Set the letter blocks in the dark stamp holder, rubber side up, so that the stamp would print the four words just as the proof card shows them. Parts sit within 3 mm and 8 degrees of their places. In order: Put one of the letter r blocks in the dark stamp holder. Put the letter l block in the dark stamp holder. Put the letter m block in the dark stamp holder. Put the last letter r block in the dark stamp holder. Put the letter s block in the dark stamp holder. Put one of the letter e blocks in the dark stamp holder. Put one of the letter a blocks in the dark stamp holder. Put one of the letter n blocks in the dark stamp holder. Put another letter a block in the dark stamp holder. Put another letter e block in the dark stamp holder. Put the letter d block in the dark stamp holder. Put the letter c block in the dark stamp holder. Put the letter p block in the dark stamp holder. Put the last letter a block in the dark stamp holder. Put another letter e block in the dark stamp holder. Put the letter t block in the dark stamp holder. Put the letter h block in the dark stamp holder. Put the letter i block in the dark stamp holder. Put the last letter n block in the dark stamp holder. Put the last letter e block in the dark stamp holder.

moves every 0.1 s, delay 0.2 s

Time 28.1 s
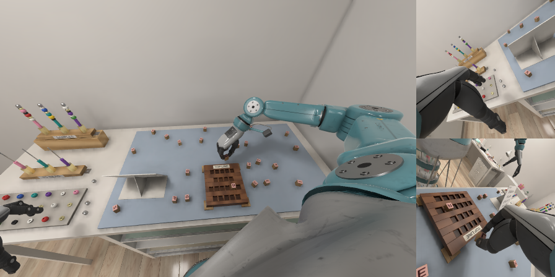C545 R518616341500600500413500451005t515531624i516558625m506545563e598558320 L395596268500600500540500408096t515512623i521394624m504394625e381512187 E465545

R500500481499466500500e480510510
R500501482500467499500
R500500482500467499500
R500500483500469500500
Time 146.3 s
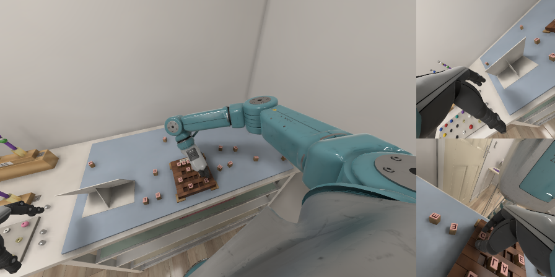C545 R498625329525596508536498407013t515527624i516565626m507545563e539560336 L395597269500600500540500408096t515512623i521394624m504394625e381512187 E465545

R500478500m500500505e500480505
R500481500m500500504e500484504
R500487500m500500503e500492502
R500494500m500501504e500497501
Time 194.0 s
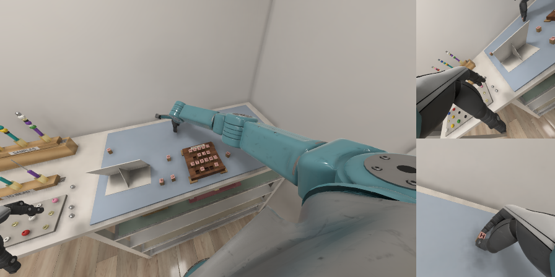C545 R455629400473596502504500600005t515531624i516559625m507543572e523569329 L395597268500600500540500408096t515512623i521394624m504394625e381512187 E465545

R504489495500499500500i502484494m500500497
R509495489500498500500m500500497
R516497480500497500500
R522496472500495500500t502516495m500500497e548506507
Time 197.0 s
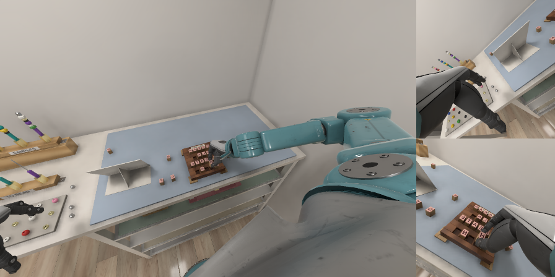C545 R504619336474596491466500594005t516531624i516559626m507545563e597559320 L395597268500600500540500408096t515512623i521394624m504394625e381512187 E465545

R500508500e497500502
R500507501e499500501
R499507501e499503500
R500507500
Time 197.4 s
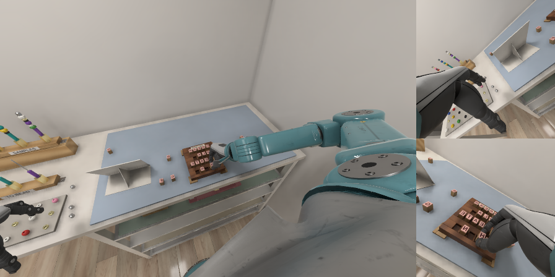C545 R505623336476597492468500595005t516531624i516559626m507545563e596560320 L395597268500600500540500408096t515512623i521394624m504394625e381512187 E465545

hold
R500501500
hold
hold
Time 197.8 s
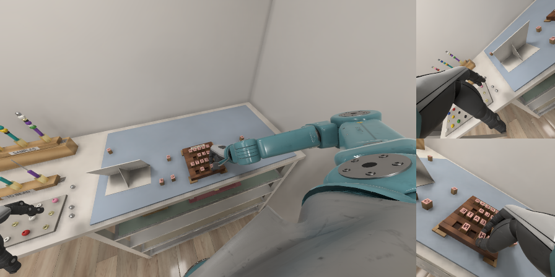C545 R505625337476597492468500595005t516531624i517559626m507545563e596561320 L395597269500600500540500408096t515512623i521394624m504394625e381512187 E465545

Rt502512496i501489496
Rt500504499i500496499
Rt500499500i500501500
Rt500499500
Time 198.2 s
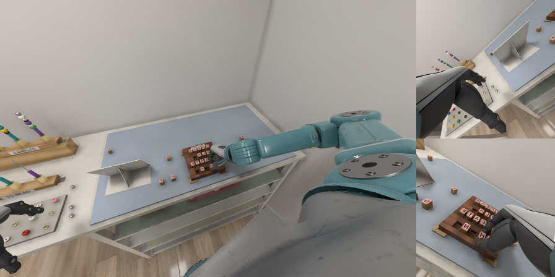C545 R505625337476597492468500595005t516531624i516559626m507545563e596561320 L395597269500600500540500408096t515512623i521394624m504394625e381512187 E465545

Rt500498500i500502500
Rt500498500i500502500
Rt500496500i500504500
Rt500496500i500503500
hold
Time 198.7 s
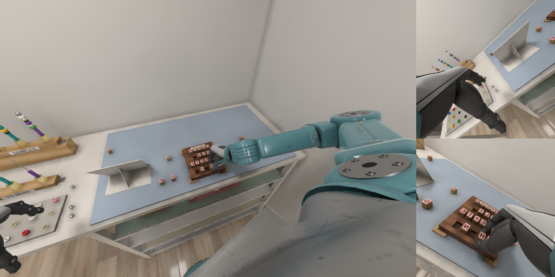C545 R505625337476597492468500595009t516529624i516561626m507545563e596561320 L395597269500600500540500408096t515512623i521394624m504394625e381512187 E465545

Rt501500500i500501500
R500499500t500502500
R500493500i500501500
R501485501500501500500t500502500i500501500m500500501
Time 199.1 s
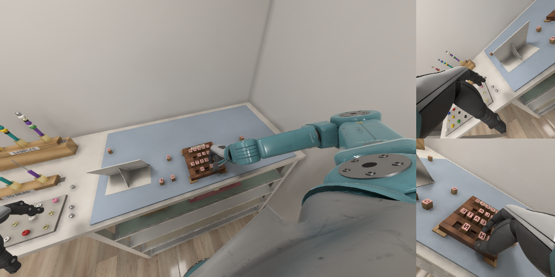C545 R505625337476597492468500595014t516525624i516563626m507545563e596561320 L395597269500600500540500408096t515512623i521394624m504394625e381512187 E465545

R506477504499505500500i499502500m500499505
R513474509499511500500t499501500m500499506
R523483516500520500500m500500506
R531494521500528500500m500500503
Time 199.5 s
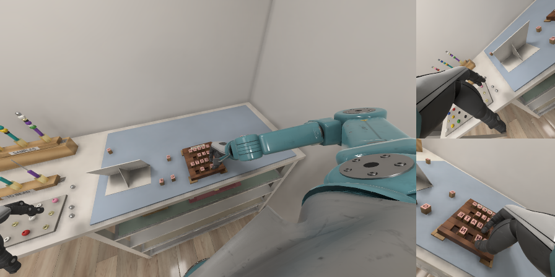C545 R506619338475597493471500596012t516527624i516565626m507544564e597558320 L395597269500600500540500408096t515512623i521394624m504394625e381512187 E465545

R538499523500534500500m499500502
R542500524500537500500m499500502
R544500523500539500500
R544501522500539500500m500500502
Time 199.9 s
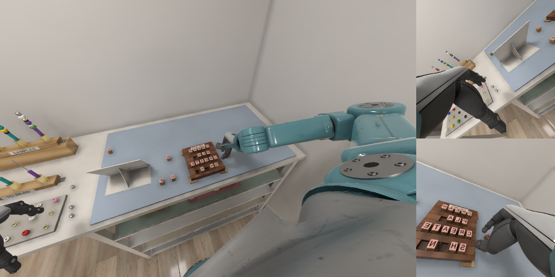C545 R518615346474597502510500599012t515528624i515566626m507543570e601554319 L395597269500600500540500408096t515512623i521394624m504394625e381512187 E465545

R543501519501539499500m500500502
R543500517501539499500m500500502
R543500515500539500500m500500502
R543500513500538500500
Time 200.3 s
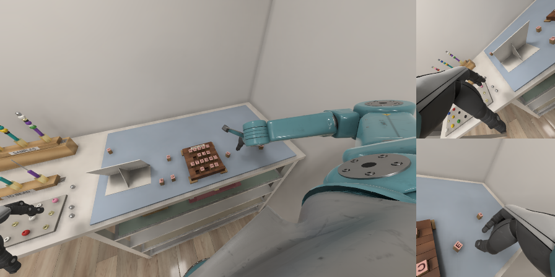C545 R538615356479596517563500577012t515528624i515566626m506543572e602552318 L395597269500600500540500408096t515512623i521394624m504394625e381512187 E465545

R540501510500535499500
R535503507500532499500
R527506505500525500500e498499502
R519508503500518500500
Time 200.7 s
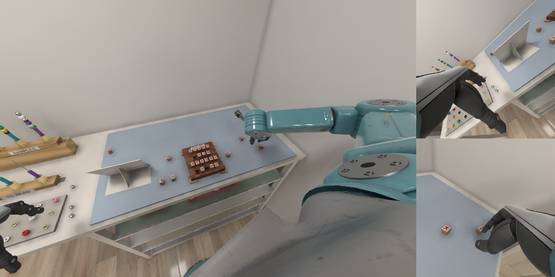C545 R557615362491596525595501531012t515528624i515566626m506543574e602552318 L395597269500600500540500408096t515512623i521394624m504394625e381512187 E465545

R512507502501511499500
R506507501500505499500
hold
R500502500500500500500
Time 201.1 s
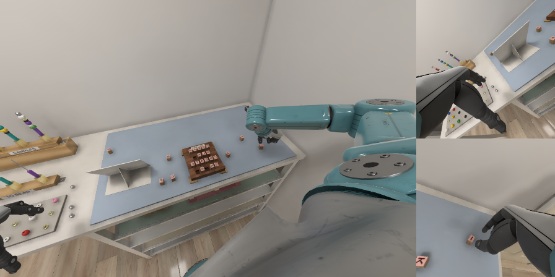C545 R566618364499596527600500503012t515528624i515566626m506543574e601552318 L395597268500600500540500408096t515512623i521394624m504394625e381512187 E465545

hold
hold
hold
R499507504t500497500i500502500
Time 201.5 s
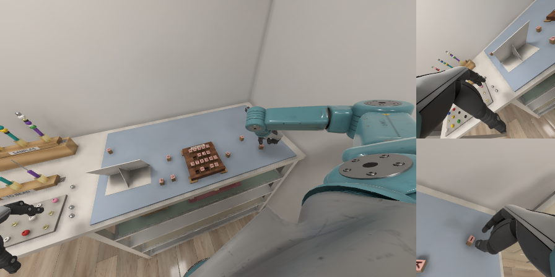C545 R567619364500596527600500501012t515528624i515566626m506543574e601552318 L395597269500600500540500408096t515512623i521394624m504394625e381512187 E465545

R499514508
R499518508500501500500t500498500
R499518507
R499515505
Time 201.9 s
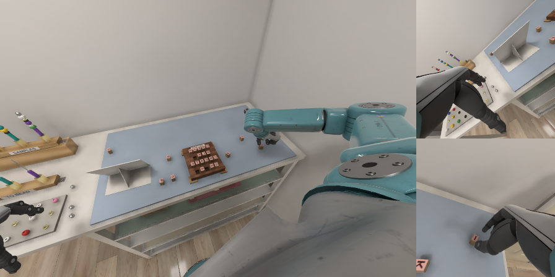C545 R566623366500596527600500501015t515526624i515568626m506543574e600554319 L395597268500600500540500408096t515512623i521394624m504394625e381512187 E465545

R500510503
R500505502
hold
hold
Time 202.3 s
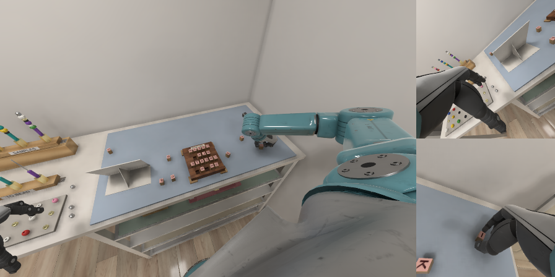C545 R566629368500596527600500500015t515525624i515568626m506543574e598558320 L395597268500600500540500408096t515512623i521394624m504394625e381512187 E465545

hold
Rt500506500i500494500
hold
Ri500494500
Rt500504500i500493500
Rt500504500i501493500
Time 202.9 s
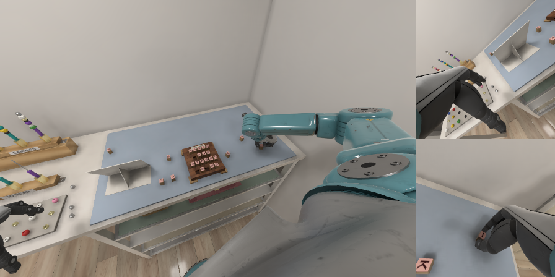C545 R566629368500596527600500500009t515529624i515564626m506543574e598558320 L395597269500600500540500408096t515512623i521394624m504394625e381512187 E465545

Rt500503499i500495498
Rt501510497i502491496m500500498
R500501500t501516495i502486494m500500497
R500497500t502517495i503486495m500500497
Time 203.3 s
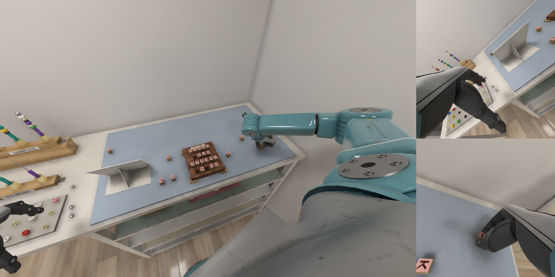C545 R566629368500596527600500500006t515530625i516560626m506543574e598558320 L395597269500600500540500408096t515512623i521394624m504394625e381512187 E465545

R500489500i503485495m500500497
R497486500501497500500m500500497
R490492499500493500500m500500497
R480496499500486500500i501484494m500500497
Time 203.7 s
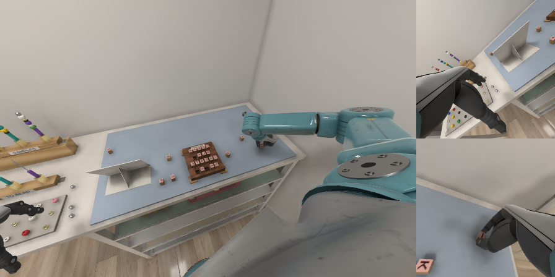C545 R566627368500596527600500500004t515532624i517560626m506544571e598557320 L395597268500600500540500408096t515512623i521394624m504394625e381512187 E465545

R470497498500479500500
R463496496500473500500m500500497
R459495493500468500500
R457494490500466500500m500500497
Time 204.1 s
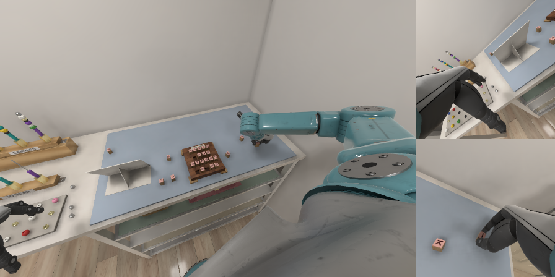C545 R558624367495596527598500520005t515532624i516559625m506544567e598558320 L395597268500600500540500408096t515512623i521394624m504394625e381512187 E465545

R457491487500466500500
R458488485500466500500
R459488483500466501500m500501499e501494501
R460491480500466501500e501492502
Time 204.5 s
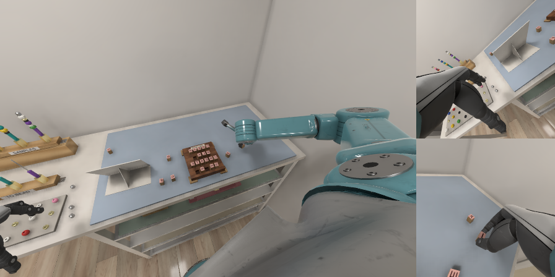C545 R539621363483596521576499565005t515532624i516559625m506544564e596559321 L395597268500600500540500408096t515512623i521394624m504394625e381512187 E465545

R461494477500466500500e500497501
R462497475500466500500
R463500472499466500500
R465501471499467500500
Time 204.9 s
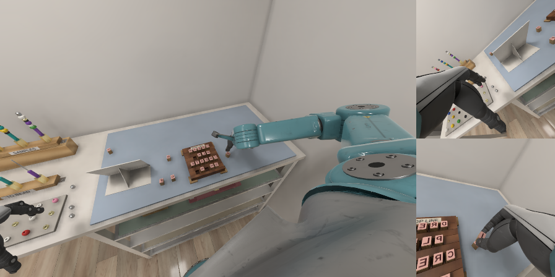C545 R521617354475596510534499594005t515532624i516559625m506545563e596557321 L395597269500600500540500408096t515512623i521394624m504394625e381512187 E465545

R468500472500470501500
R474500476500475501500
R481500481500481500500
R488501487500488500500
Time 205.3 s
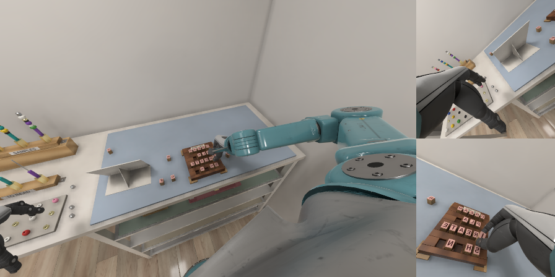C545 R506617341473596497486499599005t515532624i516559625m506545563e595559322 L395597269500600500540500408096t515512623i521394624m504394625e381512187 E465545

R494504492499494501500
R497505496499497501500
R499503499
R500502500
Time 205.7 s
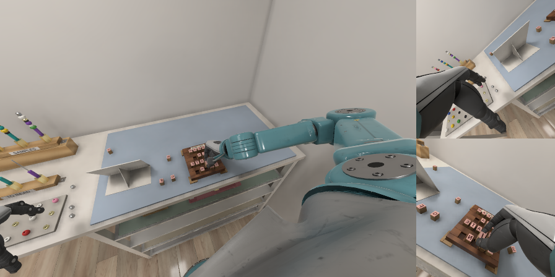C545 R500618335474596491466499594005t515532624i516559625m506545563e593561323 L395597269500600500540500408096t515512623i521394624m504394625e381512187 E465545

hold
hold
hold
R500503501499502498500
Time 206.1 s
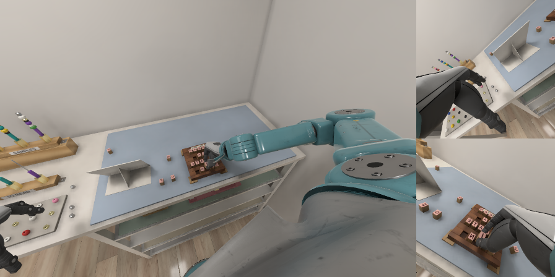C545 R499619334474596491465499594005t515532624i516559625m506545563e593561322 L395597269500600500540500408096t515512623i521394624m504394625e381512187 E465545

R501507501499503497500
R500509501499502498500
R500509501
R500508500
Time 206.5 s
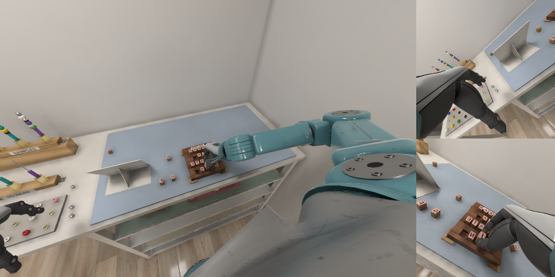C545 R500621335476597490468501595005t515532624i516559625m506545563e592562323 L395597269500600500540500408096t515512623i521394624m504394625e381512187 E465545

R500507500
R500507500
R500506500
hold
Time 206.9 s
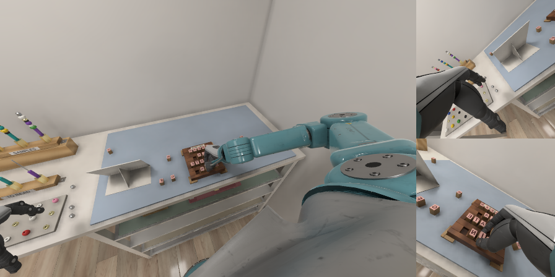C545 R500624335477597490468502595005t515532624i516559625m506545563e591564323 L395597269500600500540500408096t515512623i521394624m504394625e381512187 E465545

R500501500
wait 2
Rt502512496i502489496
Rt501504499i501496499
Rt500499500i500501500
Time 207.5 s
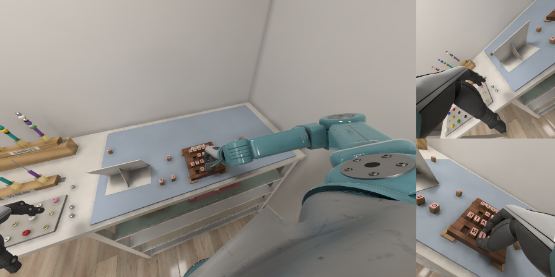C545 R500626335476597490468502595005t515532624i516559625m506545563e591565322 L395597269500600500540500408096t515512623i521394624m504394625e381512187 E465545

Rt500499500i500501500
Rt500498500i500502500
Rt500498500
Rt500496500i499504500
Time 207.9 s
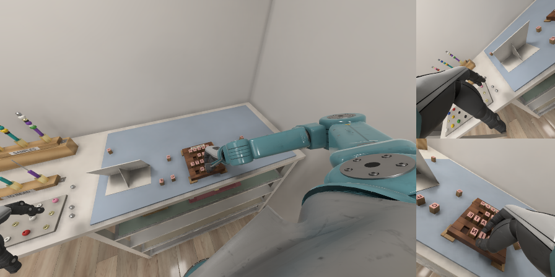C545 R500626335477597490468502595008t515530625i516561626m506545563e591565322 L395597269500600500540500408096t515512623i521394624m504394625e381512187 E465545

Rt500498500m500500502
Rm500498504
hold
R501500501i500503500m500499503
R500494501
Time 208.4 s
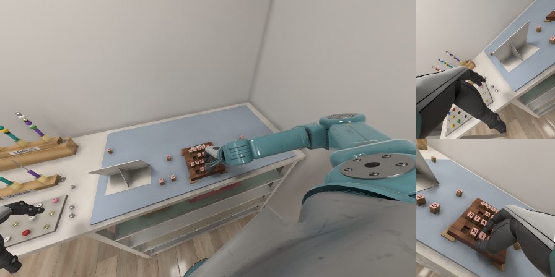C545 R500625335476597490468502595012t515527625i515564626m506544565e591565323 L395597269500600500540500408096t515512623i521394624m504394625e381512187 E465545

R500487500
R500481500m500500502
R500479500t500501500i500499500m500500502
R500482500m500500502e500490504
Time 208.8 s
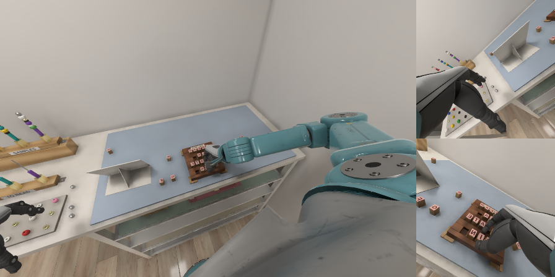C545 R500623335476597490468502595013t515527625i515567626m506543568e591564323 L395597269500600500540500408096t515512623i521394624m504394625e381512187 E465545

R500487500m500500502
R500493500m500500502
Rm500500502
Rm500500502
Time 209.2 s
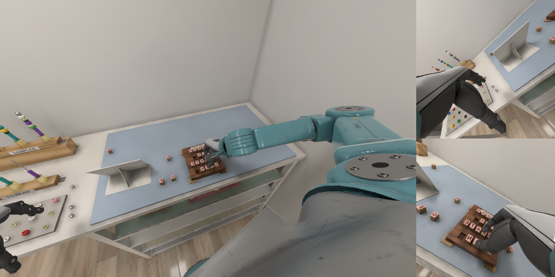C545 R500615335477597490468502595012t515528625i515566626m507543570e592559324 L395597268500600500540500408096t515512623i521394624m504394625e381512187 E465545

Rm500500502
hold
Rm500501502 B504506500
B511518500
B519530500
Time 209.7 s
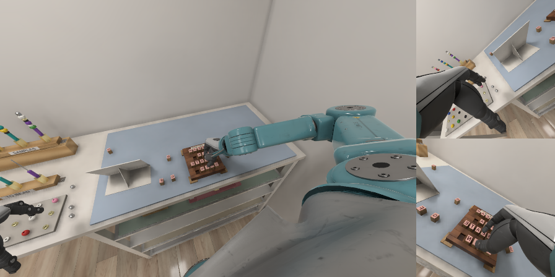C545 R500614335477597490468502595011t515528625i515566626m507543573e592559324 L395597268500600500540500408096t515512623i521394624m504394625e381512187 E465545

B525540500
B528546500
B530548499
B529548499
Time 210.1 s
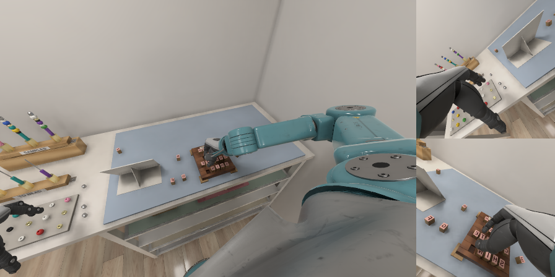C545 R500614335476597490468502595012t515528625i515566626m507544574e592559324 L395597268499600500540500408096t515512623i521394624m504394625e381512187 E465545

B527544500
B522536500
B516526500
B509514500
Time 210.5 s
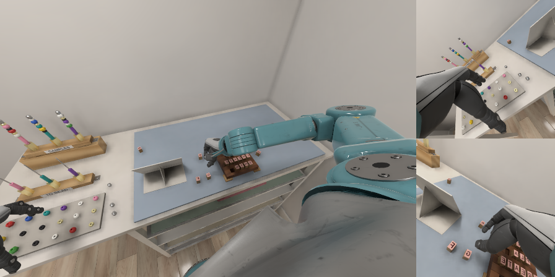C545 R500614335477597490468502595012t515528625i515566626m507544574e593559324 L395597268500600500540500408096t515512623i521394624m504394625e382512187 E465545

hold
hold
hold
hold
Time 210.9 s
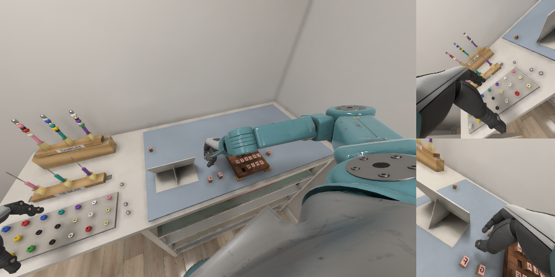C545 R500614335477597490468502595012t515528625i515566626m507544574e593559324 L395597269500600500540500408096t515512623i521394624m504394625e382512187 E465545

hold
hold
hold
R494500506500499500500t500497500i500502500
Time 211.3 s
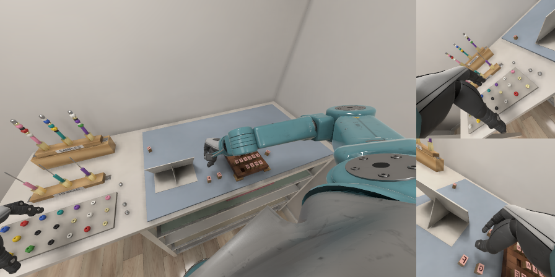C545 R500614335477597490468502595012t515528625i515566626m507544574e592559324 L395597268500600500540500408096t515512623i521394624m504394625e382512187 E465545

R487500512501498499500
R478500521501497498500t500498500
R470500528501496497500
R462500532502495496500
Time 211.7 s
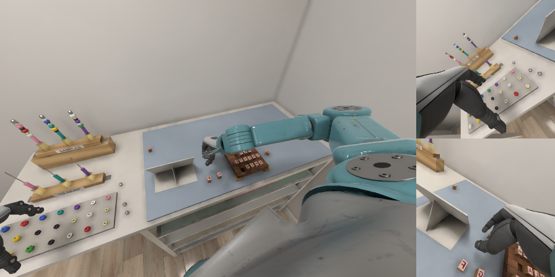C545 R497614337477597490467502594015t515526625i515567626m507544574e590560325 L395597268500600500540500408096t515512623i521394624m504394625e381512187 E465545

R457499534502494496500
R454499533502493496500e452504515
R452500530503493496500e450501513
R449500527504492496500e447501509
